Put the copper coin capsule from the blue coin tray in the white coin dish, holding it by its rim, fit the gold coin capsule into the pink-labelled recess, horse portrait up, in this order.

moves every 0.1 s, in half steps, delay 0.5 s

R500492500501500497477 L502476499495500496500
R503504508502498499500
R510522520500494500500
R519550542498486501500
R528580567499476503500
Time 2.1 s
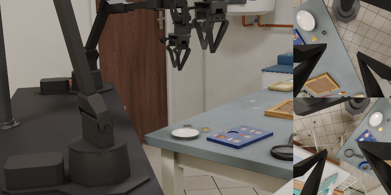C513 R537535503499600500485500599066 L526561604499600501485499599066

R534602587500464500500
R534618599502454499500
R535626608502446499500
R539632615501440497500
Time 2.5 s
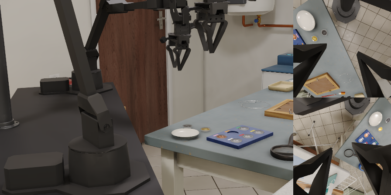C513 R539537505499600500483500598043 L526561604499600501485499599066

R540632616502440496500
R545630616502444496500
R547624612504454495500
R544626604504468495500
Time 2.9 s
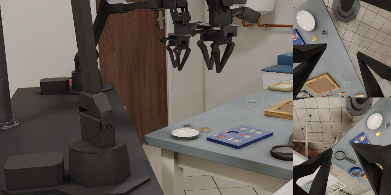C513 R543551516499600500465500594043 L526561604499600501485499599066

R532616584502480496500
R520602561
R509576537
R505550523
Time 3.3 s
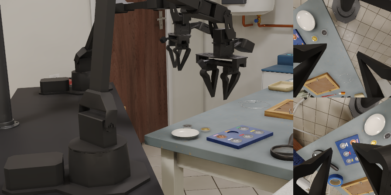C513 R550575535499600499436500577043 L526561604499600501485499599066

R504530514
R500518507
R499514503
R499510503
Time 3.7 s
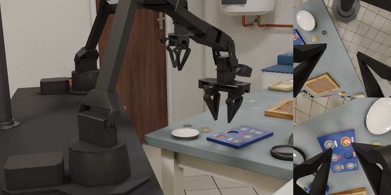C513 R553593545499600499429500571043 L526561604499600501485499599066

hold
R501504502
hold
hold
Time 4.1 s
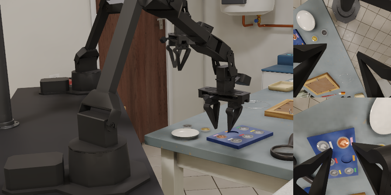C513 R553597546500600500429500571043 L526561604499600501485499599066

hold
hold
R498502501
R497506502501500502500
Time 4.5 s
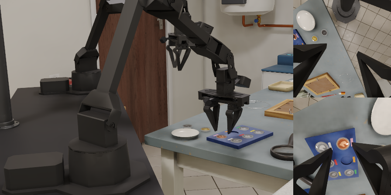C513 R553598546500600500429500571043 L526561604499600501485499599066

R497512502
R497514502
R498516504
R498514504
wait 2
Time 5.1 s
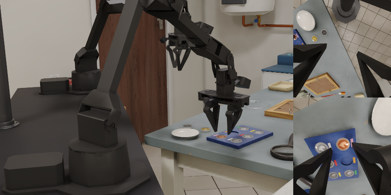C513 R553599546500600500429500571043 L526561604499600501485499599066

hold
hold
hold
R498504504501500502486
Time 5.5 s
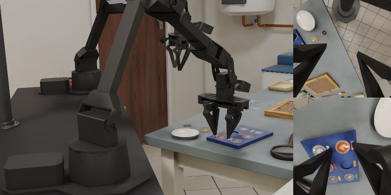C513 R552602546499600500429500571043 L526561604499600501485499599066

hold
R499504503
R499504503500500500496
hold
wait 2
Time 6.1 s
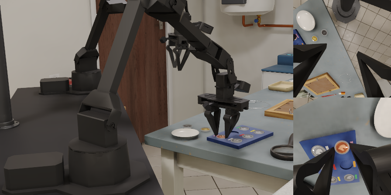C513 R552602546499600500429499571031 L526561604499600501485499599066

hold
R504484507503500498500
R506466510507500496500
R509458511507500493500
R509450511
R507432512
R500414514
R466400529507490493500
R427396546507478493500
R385416565508464495500
R361454571507458496500
R380512557503464498500
R416556536500476500500
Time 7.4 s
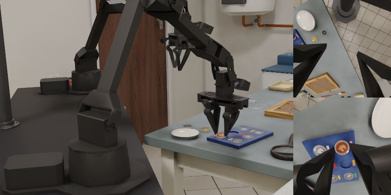C513 R551598546499600500429499571031 L526561604499600501485499599066

R457564518
R482562505
R492542503
R498526504
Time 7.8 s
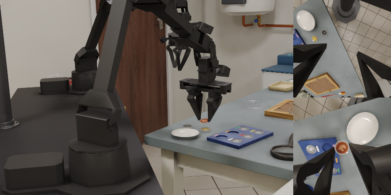C513 R535591554499600500418499558031 L526561604499600501485499599066

hold
hold
hold
R504484507503500498500
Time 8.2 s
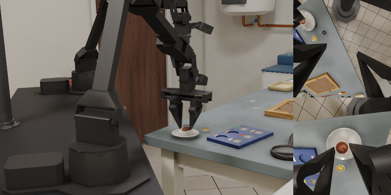C513 R528600557499600500414499552031 L526561604499600501485499599066

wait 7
R504484507503500498512
hold
hold
hold
R504478507
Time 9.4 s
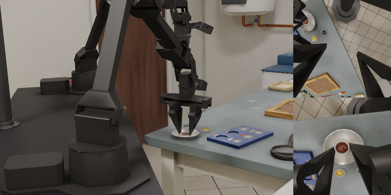C513 R528602557499600500414499552031 L526561604499600501485499599066

R505456511505502497500
R509430518512506493500
R529400534528522477500
R551384555547538458500
R571406568557552445500
R581446572558556442500
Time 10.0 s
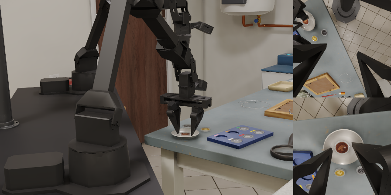C513 R527602557499600499414499552043 L526561604499600501485499599066

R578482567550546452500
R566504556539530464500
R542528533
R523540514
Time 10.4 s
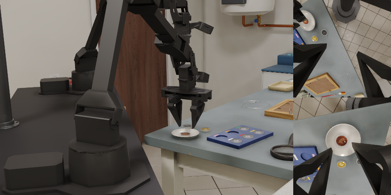C513 R531594561510599509422502563043 L526561604499600501485499599066

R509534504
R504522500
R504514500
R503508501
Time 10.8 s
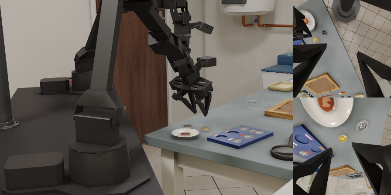C513 R542591570536589526441500581043 L526561604499600501485499599066

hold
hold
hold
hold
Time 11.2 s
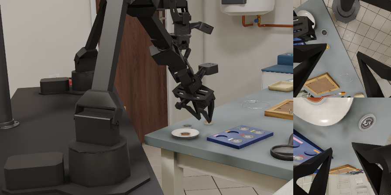C513 R544597571540587528442500582043 L526561604499600501485499599066

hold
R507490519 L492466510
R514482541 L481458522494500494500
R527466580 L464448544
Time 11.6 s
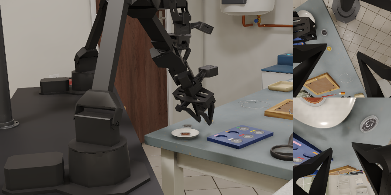C513 R545598571540587528442500582043 L526561604499600501485499599066

R536456610 L452434559
R534462618 L450432560
R529476607503500498500 L458440550
R520492580 L472448534
R511502552
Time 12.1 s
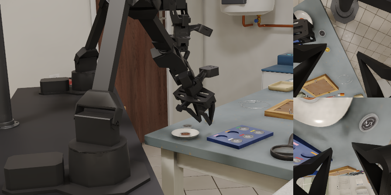C513 R546598575540587528442500582043 L524563607497600502485497599066

R506506529
R502506515
R501502509
R502498511
